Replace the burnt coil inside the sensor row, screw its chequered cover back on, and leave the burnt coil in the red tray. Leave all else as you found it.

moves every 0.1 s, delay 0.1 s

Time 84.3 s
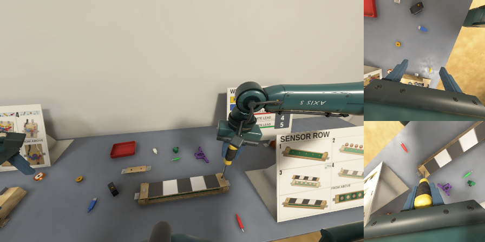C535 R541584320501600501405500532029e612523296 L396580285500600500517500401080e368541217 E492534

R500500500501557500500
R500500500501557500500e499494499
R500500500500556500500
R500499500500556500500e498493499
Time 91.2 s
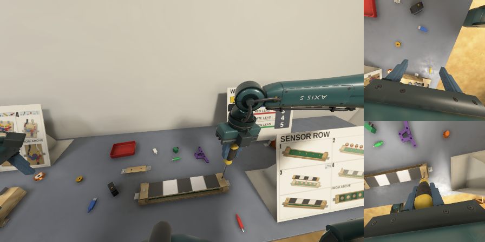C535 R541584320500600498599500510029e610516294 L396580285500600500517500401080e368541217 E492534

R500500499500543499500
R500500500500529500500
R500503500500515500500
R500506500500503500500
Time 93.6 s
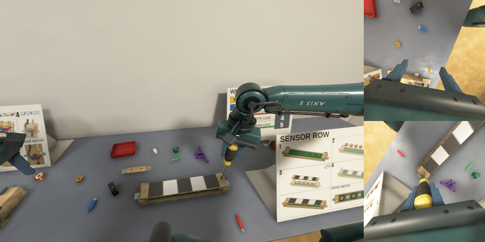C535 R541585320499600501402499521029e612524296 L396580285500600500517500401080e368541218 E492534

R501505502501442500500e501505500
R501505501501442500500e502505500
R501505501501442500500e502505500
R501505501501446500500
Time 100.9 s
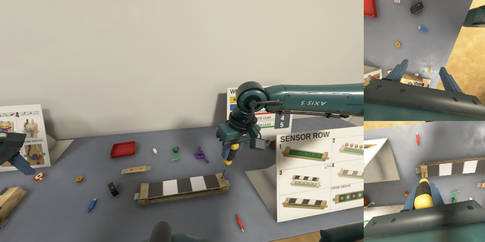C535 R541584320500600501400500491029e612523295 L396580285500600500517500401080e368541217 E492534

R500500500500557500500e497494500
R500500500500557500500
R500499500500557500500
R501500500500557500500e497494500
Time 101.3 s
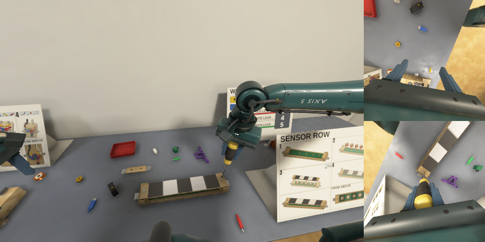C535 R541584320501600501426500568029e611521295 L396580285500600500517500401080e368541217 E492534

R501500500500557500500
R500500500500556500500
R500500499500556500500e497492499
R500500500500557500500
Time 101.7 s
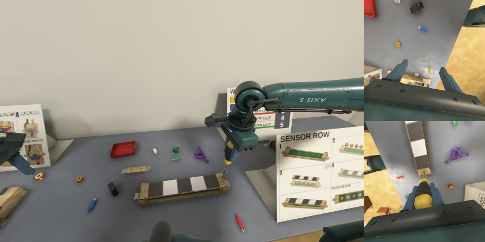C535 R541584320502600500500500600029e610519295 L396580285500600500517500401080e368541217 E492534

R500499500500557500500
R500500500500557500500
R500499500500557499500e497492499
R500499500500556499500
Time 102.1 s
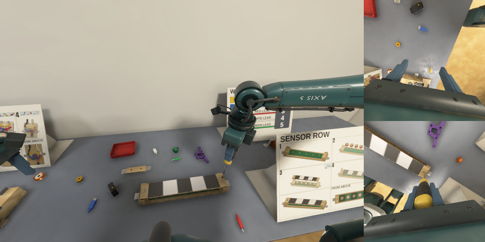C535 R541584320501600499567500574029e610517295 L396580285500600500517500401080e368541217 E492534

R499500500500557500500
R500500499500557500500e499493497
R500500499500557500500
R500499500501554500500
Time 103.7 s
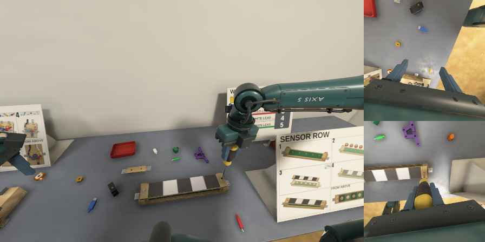C535 R541585320501600499586500551029e610518295 L396580285500600500517500401080e368541217 E492534

R501502501500443499500
R501502501500442499500e500503502
R501502501500442500500
R501502501501442500500
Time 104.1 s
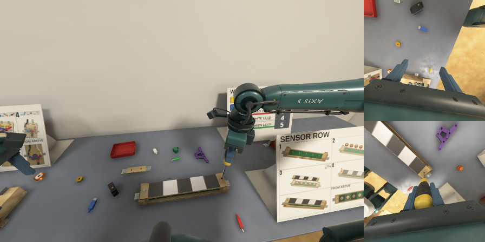C535 R541585320501600499520500598029e611521296 L396580285500600500517500401080e368541218 E492534

R501502501501443500500e501504500
R501502501501442500500
R500502501500442500500
R500502501500442500500
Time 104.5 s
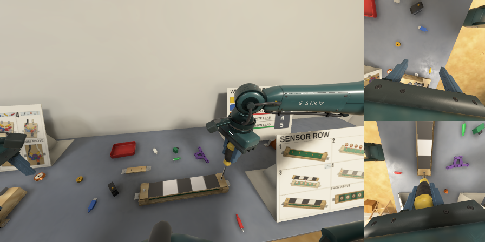C535 R541585320501600501441500581029e611523296 L396580285500600500517500401080e368541218 E492534

R500502501500443500500e501504500
R500502500501442500500
R500502500501442500500
R500502500500442500500e502504500
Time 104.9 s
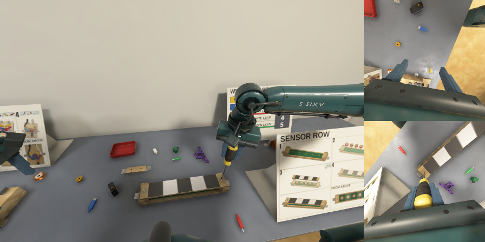C535 R541585320500600501402500521029e612524296 L396580285500600500517500401080e368541218 E492534

R500502501500443500500
R500502500500442500500
R500502500500442500500e501503500
R500502500500446500500
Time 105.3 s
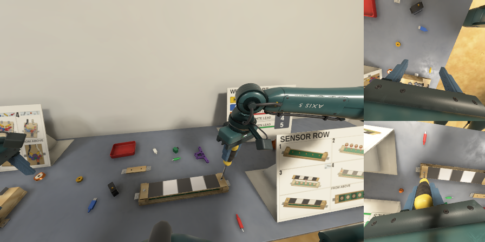C535 R541585320499600501425500434029e613526296 L396580285500600500517500401080e368541217 E492534

R500502500500465500500
hold
R501502500500497500500
hold
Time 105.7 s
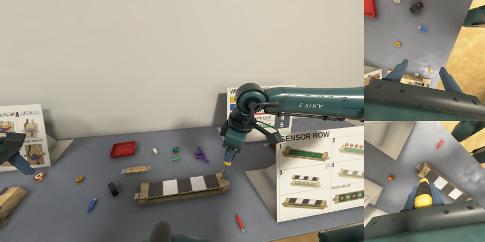C535 R541585320499600500448500414029e613527296 L396580285500600500517500401080e368541217 E492534

hold
R500498500
R500495500500504500500
R500495501500523500500
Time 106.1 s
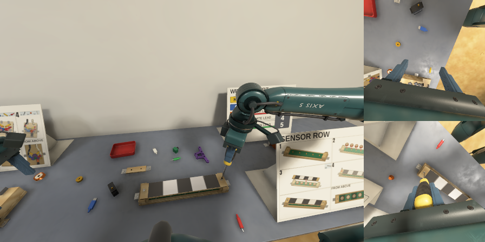C535 R541584320499600500447499415029e613527296 L396580285500600500517500401080e368541217 E492534

R500498500500544500500e499494499
R500499500500554500500
R500499500500556500500
R500500500500557500500e498495500
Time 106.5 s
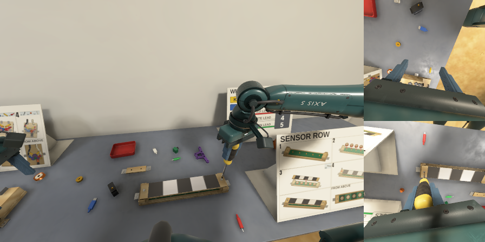C535 R541584320499600501404500471029e612525296 L396580285500600500517500401080e368541217 E492534

R500500500500557500500
R500500500500557500500
R501500500500557500500e497494500
R501500500500557500500
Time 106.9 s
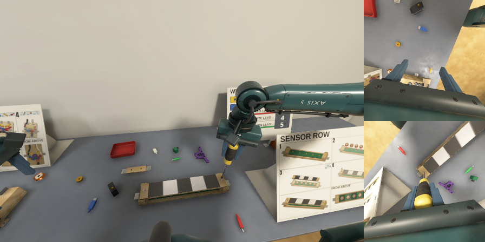C535 R541584320500600501414500552029e612523296 L396580285500600500517500401080e368541217 E492534

R500499500500556500500
R500499500500556500500e497494500
R500500500500557500500
R500500500500557500500
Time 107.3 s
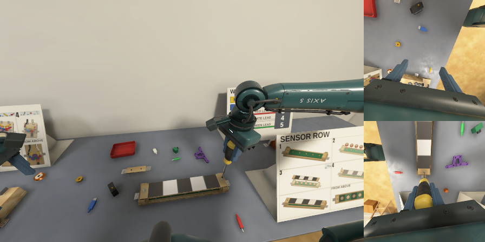C535 R541584320501600500480500598029e611520295 L396580285500600500517500401080e368541217 E492534

R500500500500556500500e498494499
R500500500500549500500
R500500500500538499500
R500503499500522500500
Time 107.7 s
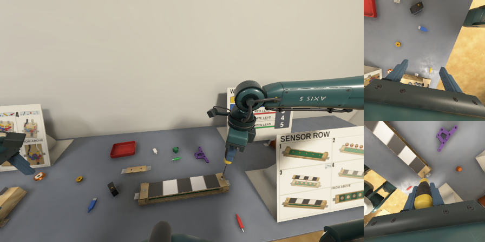C535 R541584320502600499549500587029e610518295 L396580285500600500517500401080e368541217 E492534

R500506499500505500500
R500505500500486500500
R501503501500470500500e499501501
R501502501500457500500
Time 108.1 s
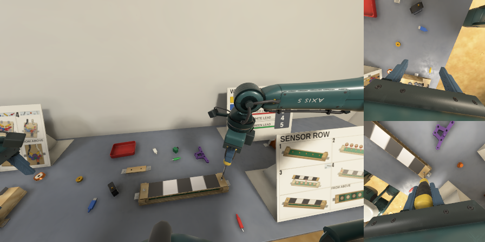C535 R541585320501600499536500593029e610519296 L396580285500600500517500401080e368541218 E492534

R501502500501448500500
R500502500501443500500
R500502501500442500500e501504501
R500502501500442500500
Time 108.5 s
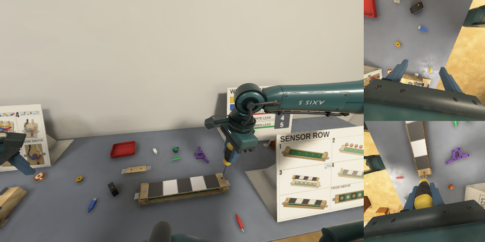C535 R541585320501600501459500591029e611522296 L396580285500600500517500401080e368541218 E492534

R500502501500442500500
R500502500500442500500e502505500
R500502500500442500500
R500502500500442500500
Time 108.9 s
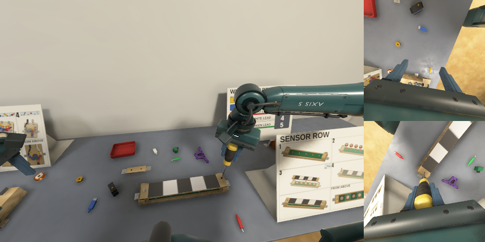C535 R541585320500600501405500531029e612524296 L396580285500600500517500401080e368541217 E492534

R500502500500442500500e503505499
R501502500500443500500
R500502500500442500500
R500502500500442500500e500504501
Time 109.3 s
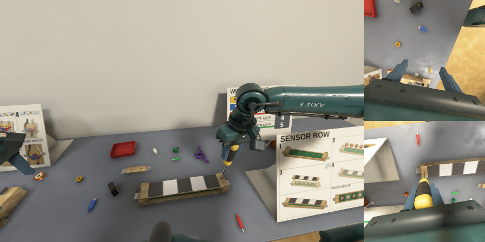C535 R541585320499600501413500451029e613526296 L396580285500600500517500401080e368541218 E492534

R500502500500446500500
R501502500500466500500
R501502500500486500500
hold
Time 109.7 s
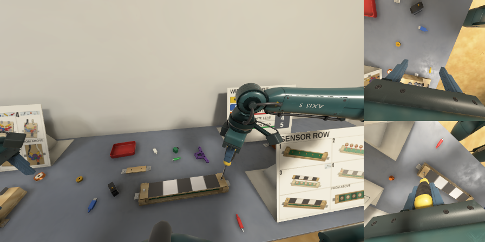C535 R541585320498600500448499414029e613527296 L396580285500600500517500401080e368541218 E492534

hold
R500491500
R501479499500502499500
R506472496500510500500
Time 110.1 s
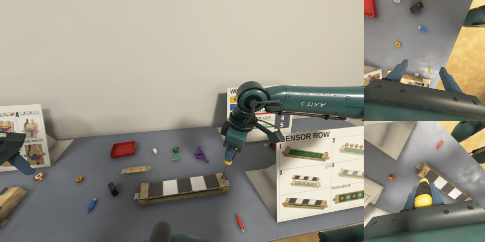C535 R541583320499600500449500414029e613526296 L396580285500600500517500401080e368541217 E492534

R513472491500520500500e509490485
R520473486500531500500e515492478
R523475483500537500500e517497476
R519481486500532500500e514500480
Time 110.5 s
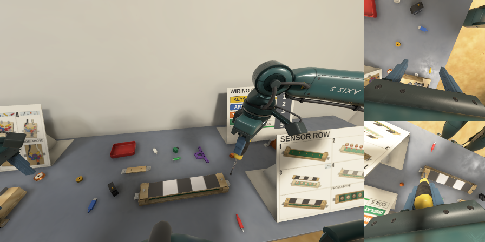C535 R548571316499600501422500437029e617523290 L396580285500600500517500401080e368541217 E492534

R514487490500523500500
R507493495499512500500
hold
hold
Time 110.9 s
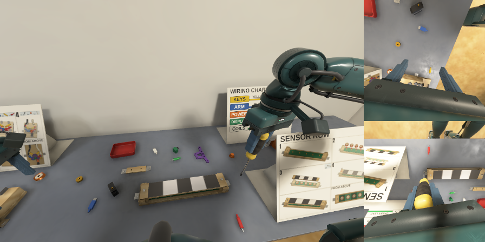C535 R553566312499600501408499461029e622523283 L396580285500600500517500401080e368541217 E492534

R500500500
B500500499
B498501490
B496504473
B494506455
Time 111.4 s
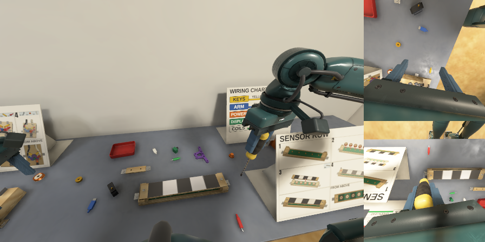C535 R553566312499600501408499461029e622523281 L396580285500600500517500401080e368541219 E492534

B493508443
B492509437
B493509438
B494507446
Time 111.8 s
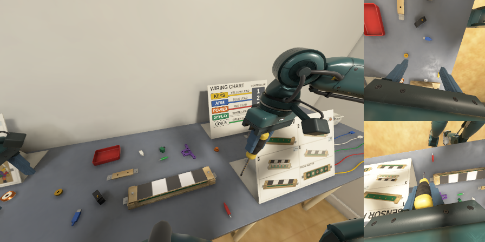C535 R553566312499600501408499461029e623523280 L396580285500600500517500401080e368541220 E492534

B495505460
B497503478
hold
hold
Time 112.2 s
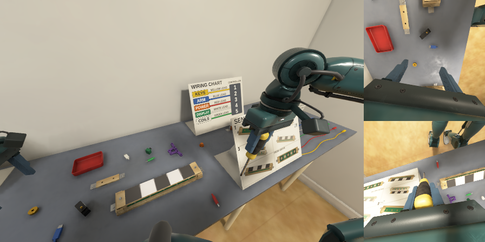C535 R553566312499600501408499461029e621523284 L396580285500600500517500401080e368541218 E492534

hold
hold
hold
hold
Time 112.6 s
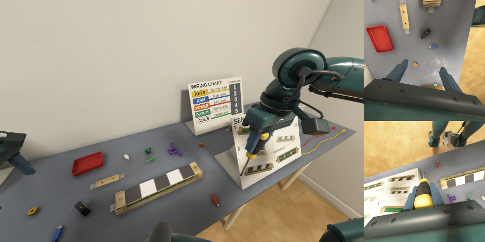C535 R553566312499600501408499461029e622523284 L396580285500600500517500401080e368541217 E492534

L513504504500499500500
L528508509500497500500
L542512514500496500500
L551515517500495500500
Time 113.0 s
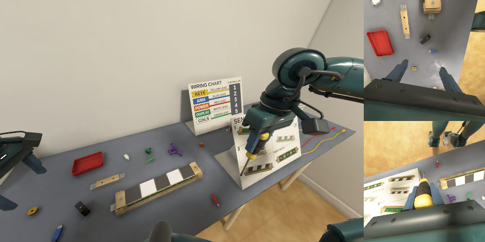C535 R553566312499600501408500461029e622523284 L406583289500600500521500402080e368538225 E492534

L557516518500495500500
L560516519500495499500e515480557
L560516519501494499500
L559516519501494499500
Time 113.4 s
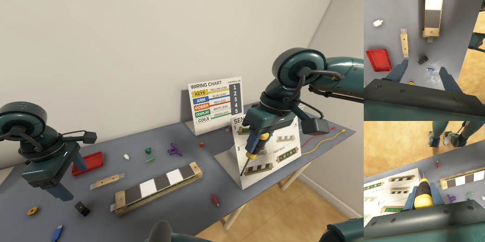C535 R553566312499600501408500461029e622523283 L430590298500600500528500404080e374530249 E492534

L559517519500494499500
L560517520500494499500
L560517520501494500500e545497555
L559516519501494500500e548499549
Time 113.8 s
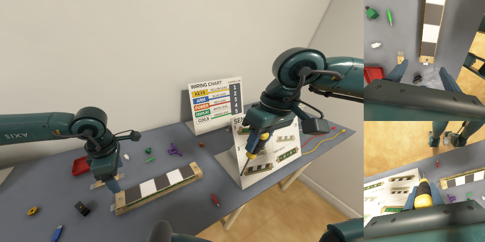C535 R553566312499600501408500461029e622523283 L455597306500600499537500407080e389528274 E492534

L558515519501494499500e548503542
L554514518500495499500e547507535
L543512515500496499500e539506525
L530508510501497499500e526505515
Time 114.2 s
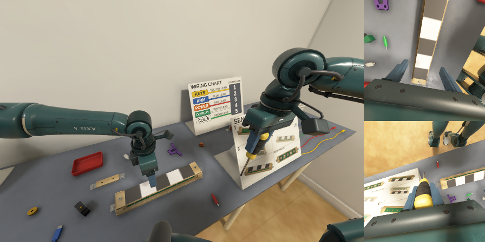C535 R553566312499600501408499461029e621523283 L476603314500600499543499410080e408530290 E492534

L515504506
hold
L500500501
hold
L500502500
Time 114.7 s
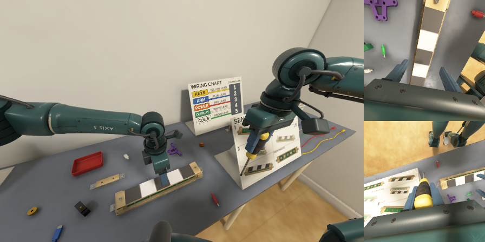C535 R553566312499600501408499461029e622523283 L480604316500600500545500411080e412531292 E492534

L499514501
L498527501
L499532501
L499531501
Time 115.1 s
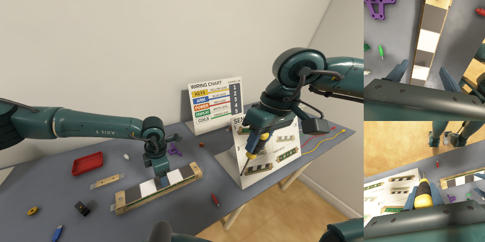C535 R553566312499600501408499461029e622523283 L480612316500600500545500411080e412536293 E492534

L499527500
L500522500
L500513500
hold
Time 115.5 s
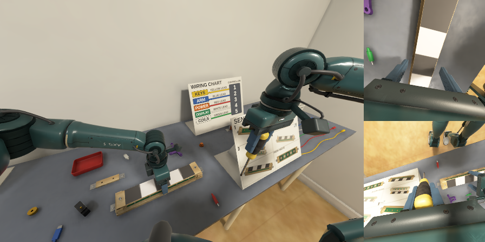C535 R553566312499600501408499461029e622523283 L480622316500600500545500411080e413541294 E492534

hold
L500500500500500500460
L500500500500500500460
L500500500500500500460
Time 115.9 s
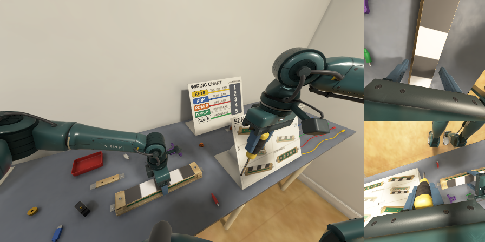C535 R553566312499600501408499461029e622523283 L479623316500600500545500411074e413541294 E492534

L500500500500500500460
L500500500500500500460
L500500500500500500490
L500500500500500500490
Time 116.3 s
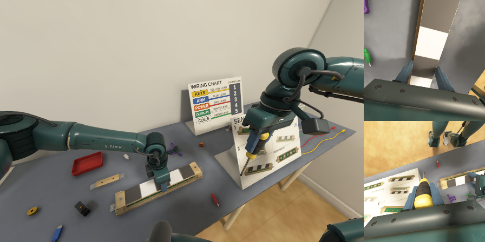C535 R553566312499600501408499461029e622523283 L479623316500600500545500411055e413541294 E492534

L500500500500500500490
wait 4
L500496500
L500492500
L500490500
L500491500
hold
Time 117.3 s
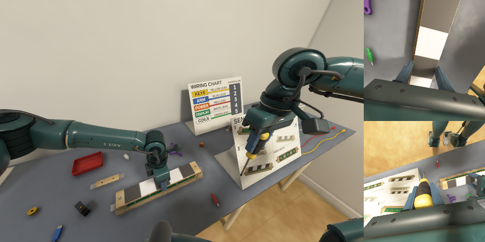C535 R553566312499600501408499461029e622523283 L479620316500600500545500411055e413540294 E492534

L500498500
hold
hold
L501490496
L502482489
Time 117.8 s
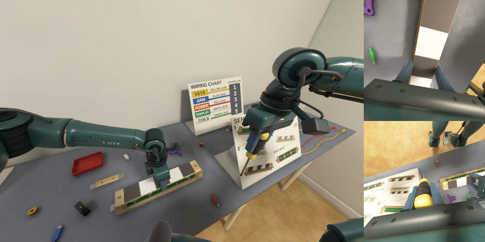C535 R553566312499600501408499461029e622523283 L479619316500600500545500411055e412539294 E492534

L506486473e500489499
L509497457e504492501
L511503449
L511507450
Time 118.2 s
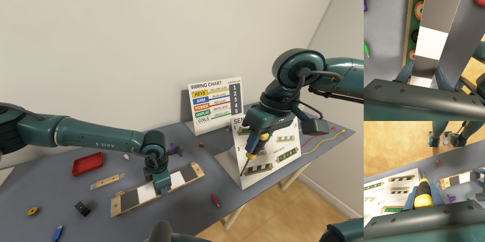C535 R553567312499600501408499461029e622523283 L483615303500600500545500411055e413536294 E492534

L508520463
L504530480
L501529492
L501521498
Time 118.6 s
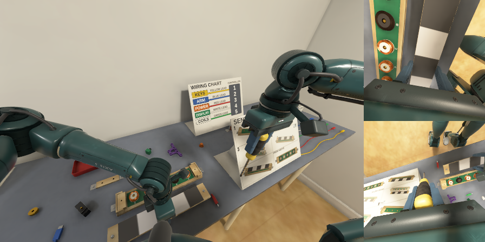C535 R553567312499600501408499461029e622523283 L486624290500600500545500411055e417543296 E492534

L500514500
L500510500
L500505500
hold
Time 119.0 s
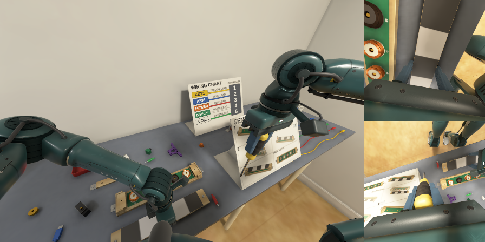C535 R553567312499600501408499461029e622523283 L486630289500600500545500411055e418546296 E492534

L500500500
hold
L500500500500500500521
hold
hold
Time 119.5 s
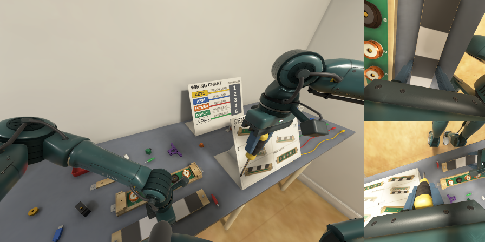C535 R553567312499600501408499461029e622523283 L486630290500600500545500411067e418546296 E492534

hold
hold
hold
L500498500
L500487500
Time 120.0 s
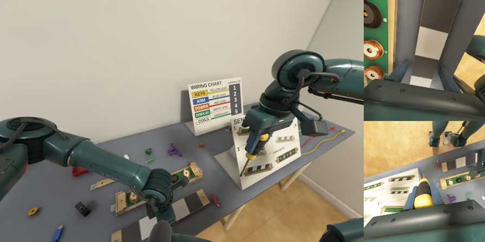C535 R553567312499600501408499461029e622523283 L486630290500600500545500411076e418546296 E492534

Re500500499 L500475502500500500480e496481499
L501468508
L503467517
L508476534
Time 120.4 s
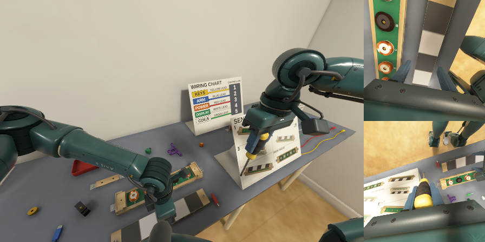C535 R553566312499600501408499461029e622523283 L486617293500600500545500411057e416537295 E492534

L511487549
L512493555
L511495553
L509496541
